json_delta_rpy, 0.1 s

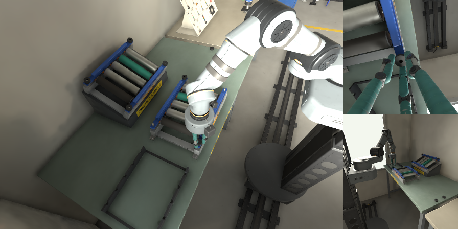R 468 383 96, 0 0 -100, -88 -48 0, 27. Base. Camera 333 738 799, 34 -49 -80, -88 -46 -10

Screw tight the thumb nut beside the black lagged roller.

{"arm": {"rotation": {"roll": 0.0, "pitch": 0.0, "yaw": -12.0}, "grip": 0.16}}
